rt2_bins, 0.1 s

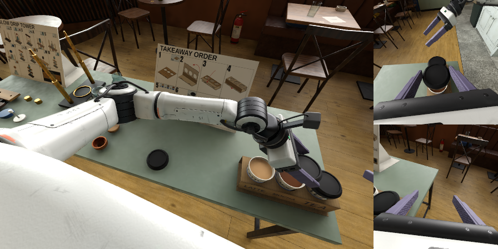R 509 -445 137, 77 26 -58, 31 -95 -1, 110. L 431 -207 168, 15 -76 -63, -98 -19 0, 85. Base. Head 23 52. Camera 140 29 576, 57 24 -78, 39 -92 0

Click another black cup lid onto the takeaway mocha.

0 128 128 128 128 128 128 36 128 128 128 128 128 128 109 128 128 128 128 128
